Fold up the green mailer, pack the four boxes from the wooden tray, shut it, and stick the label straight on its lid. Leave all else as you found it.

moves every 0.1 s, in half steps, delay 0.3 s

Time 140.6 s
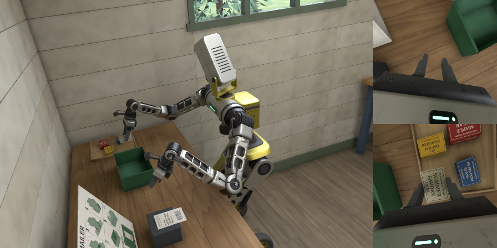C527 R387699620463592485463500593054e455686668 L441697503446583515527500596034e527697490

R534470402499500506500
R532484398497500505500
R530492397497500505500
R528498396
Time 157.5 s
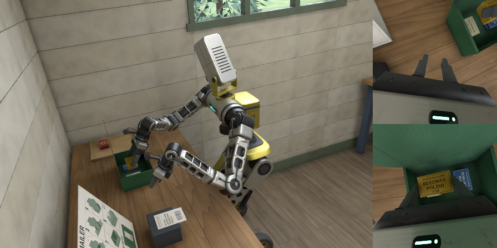C527 R409699545449584480464500593080e460681618 L441697503446583515527500596034e527697490

R499522502501500498513
hold
hold
hold
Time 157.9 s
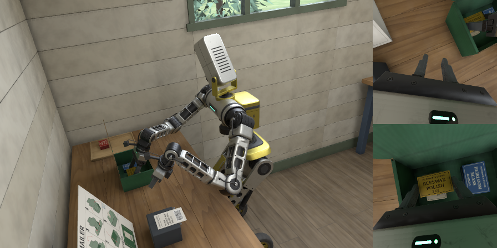C527 R409709543451585480463500593081e462684618 L441697503446583515527500596034e527697490

R500496500
R499472502498500503500
R497444505498500508500
R492426525497500510500
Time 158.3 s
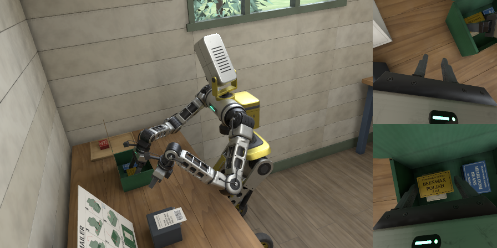C527 R409710543452585481463500593093e462684618 L441697503446583515527500596034e527697490

R484424551497500510503
R478446577498500508500
R475472594497500505500
R472490604498500503500e482524589
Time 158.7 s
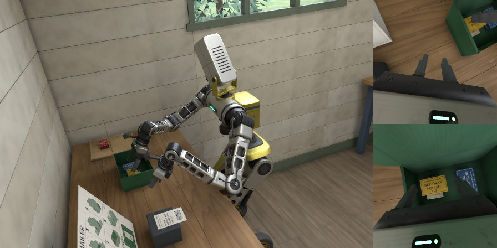C527 R407695549446581478463500593096e458682622 L441697502446583515527500596034e527697490

R472494607500500504503e486518591
R472494607500500504500
R473494605498500503500
R473494605498500503500
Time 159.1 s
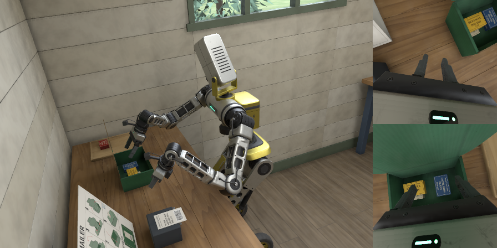C527 R401691570443579477463500593099e454686640 L441697503446583516527500596034e527697490

R472496604500500504503
R465498603500500504500
R457500600498500503500
R445508590498500503500
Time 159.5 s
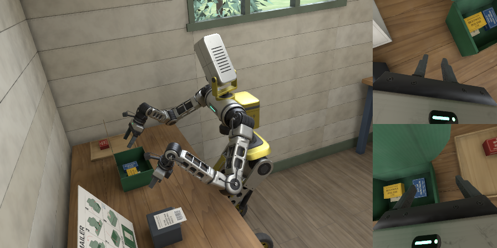C527 R395690593440577476462500593102e455689659 L441697503446583515527500596034e527697490

R432516581500500504504
R420522569500500504500
R415524562497500505500
R412524560497500505500
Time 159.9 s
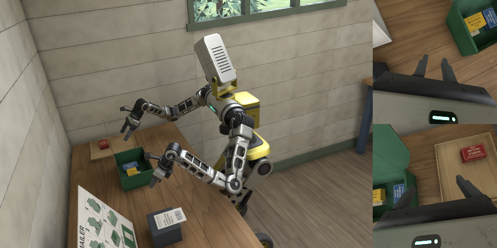C527 R383691613438574475462500593106e458689672 L441697503446583515527500596034e527697490

R412526560499500506504
R413526558
R417526555500500504500
R430520545500500504500
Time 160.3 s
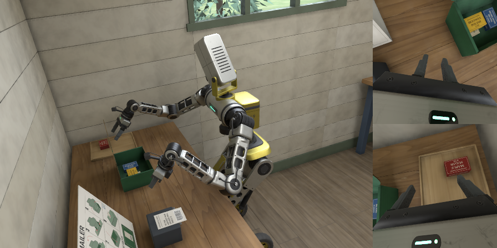C527 R364697627436572473462500592110e457687674 L441697503446583515527500596034e527697490

R450514531498500503500
R474506513
R492502502
hold
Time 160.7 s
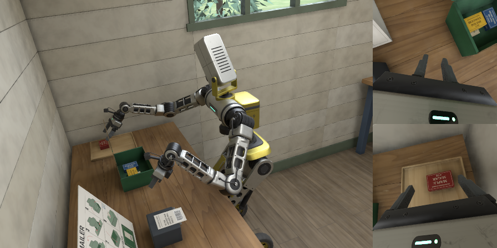C527 R349701637434570472461500592110e453681669 L441697503446583515527500596034e527697490

hold
hold
hold
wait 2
R495516497
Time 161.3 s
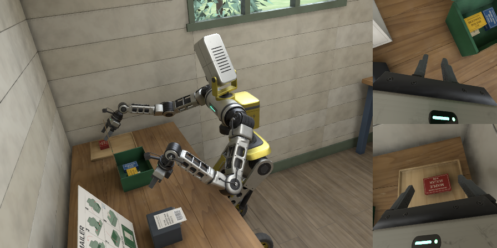C527 R348702637434570472462500592110e453680669 L441697503446583515527500596034e527697490

R488536493
R482550492
R481552493
R485544494
R489532496
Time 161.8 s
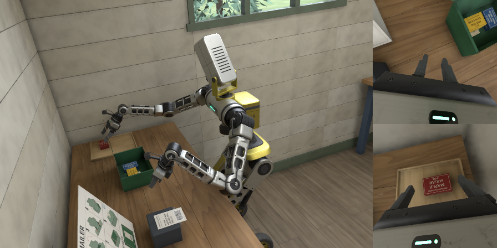C527 R346707636434570472461500592110e452680665 L441697503446583515527500596034e527697490

R494516499
hold
hold
R500500500500500500460
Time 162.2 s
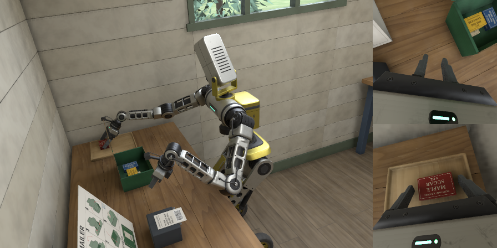C527 R343715635434570472461500592110e451679661 L441697503446583515527500596034e527697490

R500500500500500500460
R500498500500500500460
R500498500500500500490
R500498500500500500490
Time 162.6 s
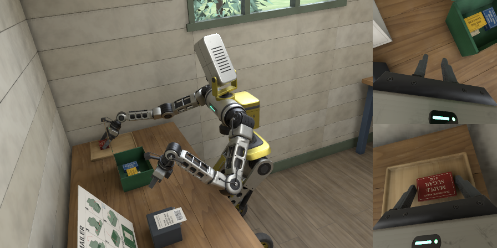C527 R343716635434570472462500592085e451679661 L441697503446583515527500596034e527697490

R502490501500500500490
R503478502
R507462504
R508450502
R508454502
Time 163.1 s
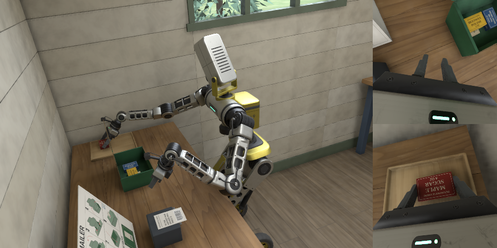C527 R344713635434570472462500592085e451679662 L441697503446583515527500596034e527697490

R505464503
R503480502
hold
hold
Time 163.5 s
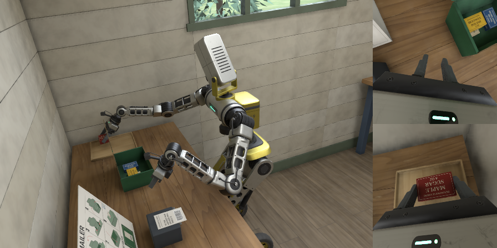C527 R345704636434570472462500592085e451678665 L441697503446583515527500596034e527697490

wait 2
R500498500 L500498500
R500492500e501490505 L500492500e500492500
R500478500e501478505 L500478500e500478500
R500462500e501466503 L500464500e500464500
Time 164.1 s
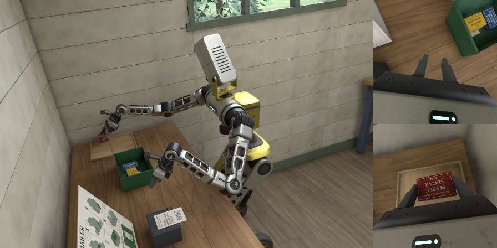C527 R345703636434570472461500592085e451678665 L441697503446583515527500596034e527697490

R501450498e500458500 L500454500e498456499
R501448498e499456502 L501450498e497454498
R500456500e499460502 L501456498e498458499
R500462500e500462500 L500462500e500462500
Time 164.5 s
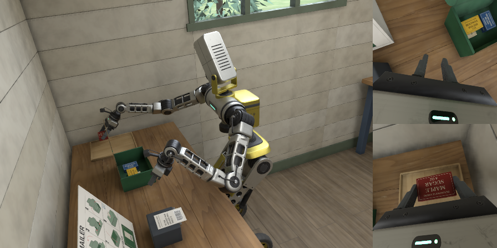C527 R345697636434570472462500592085e451671666 L441691503446583515527500596034e526690489

R500462500e500462500 L500462500e501462503
R500458500e500460500 L502460501e502460501
R500458500e500460500 L500460500e500460500
R500460500e500462500 L500462500e500460500
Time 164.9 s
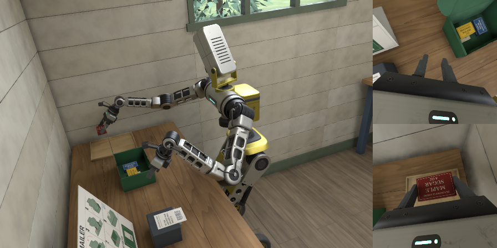C527 R345688636434570472462500592085e451662666 L441681502446583515527500596034e526681489

R500462500e502462501 L500464500e502462501
R500468500e502464501 L500468500e503464502
R500480500e502474501 L500480500e505474503
hold
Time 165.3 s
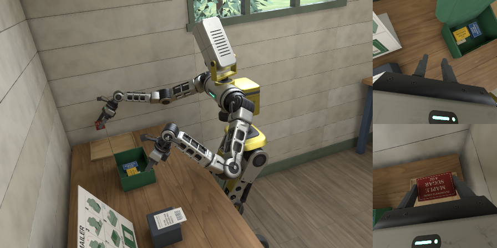C527 R345679636434570472461500592085e451653666 L441673502446583515527500596034e526672489

hold
hold
hold
hold
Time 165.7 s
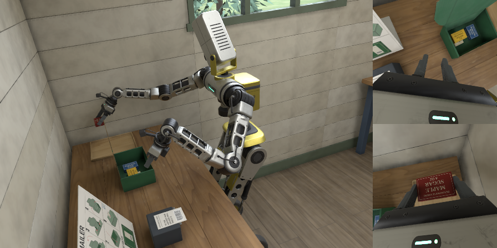C527 R345676636434570472461500592085e451650666 L441669502446583515527500596034e527669490

R521504487498500503507
R548512470499502506500
R571518458499502506500
R583520449498500508500
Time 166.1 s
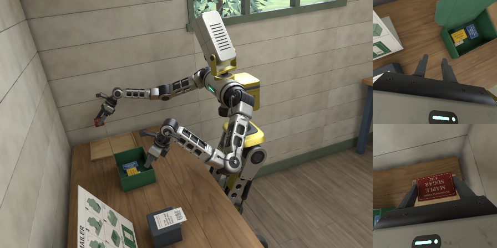C527 R346676635434570472462500592085e452652667 L441669502446583515527500596034e527669490

R590522446498500508500
R589524443496500507500
R589522443495500509500
R588522440496500507500
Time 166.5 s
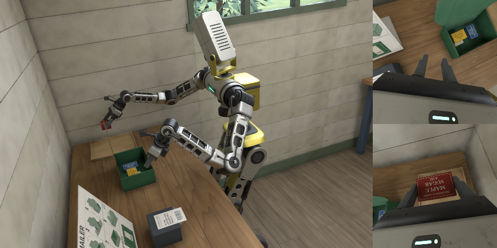C527 R362680626430566472462499593085e462667675 L441669502446583515527500596034e527669490

R583520433497500505500
R577518424
R564514415501500498500
R553510406503500495500
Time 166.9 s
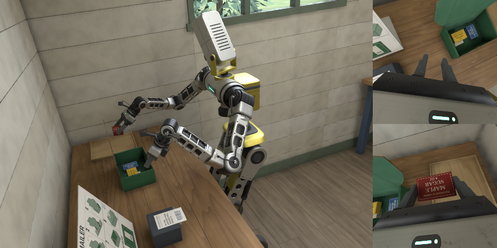C527 R381685613426561470463500593085e471677676 L441669503446583515527500596034e527669490

R541504399503500490500
R533504396505500487500
R530510397506500485500
R526524400506500482500
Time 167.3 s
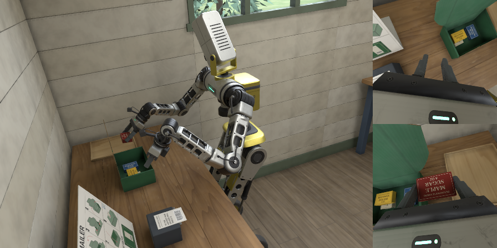C527 R395688594428563471463500593085e472681662 L441669502446583515527500596034e527669490

R514552418510500476500
R501576438513500470500 L497500501500500500503
R492578463509500473500 L477498503501504503500
R490566485506500478500 L453494505504510505504
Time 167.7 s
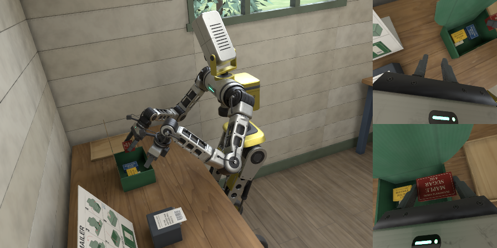C527 R400692572436573475463500593085e469679642 L441669502446583515527500596034e527669490

R496548500503500488500 L432492509505516507500
R505530503502500497513 L418490510505518507503
R507514504e501502510 L411488510504518509500
R502500501 L412488511506516510500
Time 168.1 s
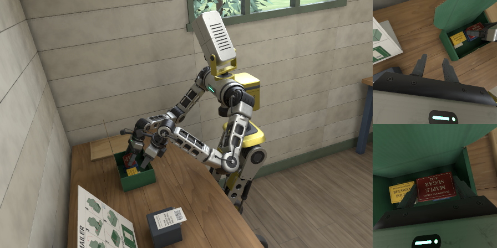C527 R399707565451585481464500593085e468675633 L434668503445581520532499595040e520667492

R497476501498500503500 L429492510505514507500
R499450502497498505497 L450494506503510506500
R497424510496494507500 L476496502
R494414522495490509493 L492498502499502502503
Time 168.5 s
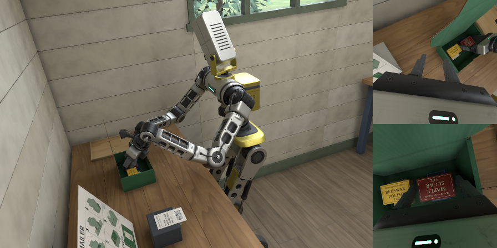C527 R400709566451585481464500593098e468675635 L416666505444577530544497590043e507661497

R489420538495480509500 L498500499
R489434551494472506492
R488448560495468504500
R488456560495466504492
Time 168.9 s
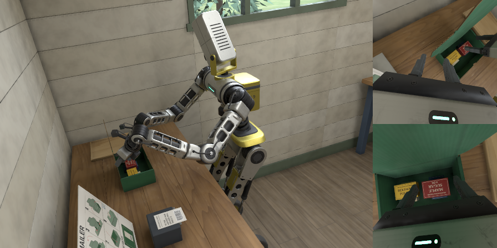C527 R399693569447581475458501591088e465674641 L411666506443576533548498588046e504660498

R488458560495466504500
R488458560495466504492
R483460557494466503500
R478462550494466503493
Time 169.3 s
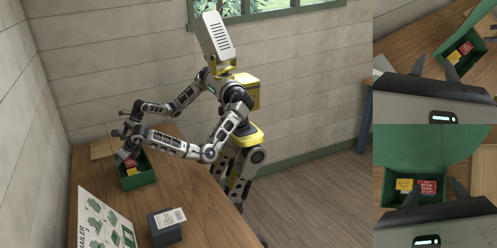C527 R396682582452578459437502578072e462672656 L411666506443576533548498588046e504660498

R466466538495468504500
R454470527495468504492
R444474513495466504500
R437478505495468504496
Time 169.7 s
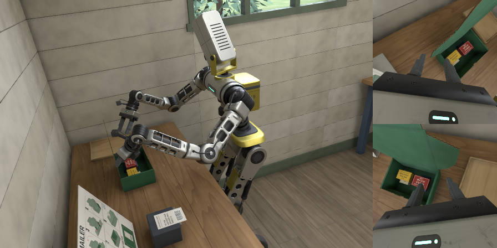C527 R392673593462575445419503559057e460667665 L411666506443576533548498588046e504660498

R444482500496474502500
R461488500498482503500
R479494500499490502500
hold
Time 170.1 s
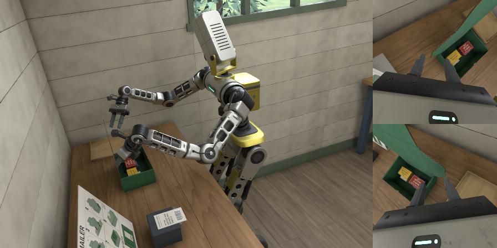C527 R380667596475571434408503538045e452655660 L411666506443576533548498588046e504660498

hold
hold
hold
hold
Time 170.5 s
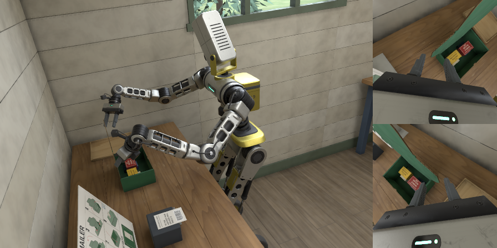C527 R376666596479571432405502532045e451652657 L411666506443576533548498588046e504660498

R499502502
hold
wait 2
R494518483500500500497 L483520509500500500496
R485536466500500500495 L467540517500500500494
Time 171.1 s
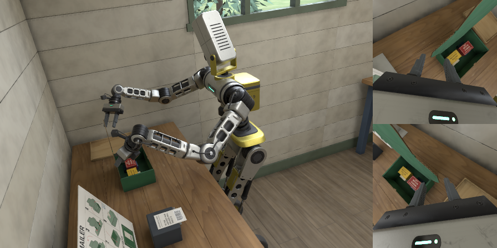C527 R376666596479571432405502532045e451652658 L411666506443576533548498588046e504660498

R482542459 L461546519
R488536465 L469538517
R507520481 L495520520
R527506497499500502478 L520506521500498500478
